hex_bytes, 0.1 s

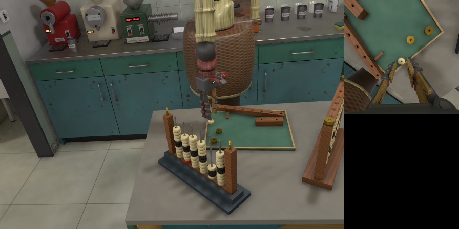R 75 713 1091, 1 100 1, -76 1 -65, 34. Base. Camera 781, -7 54 84, 99 12 0

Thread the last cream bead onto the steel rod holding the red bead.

7FC8058518017FF7F2BD1800800800
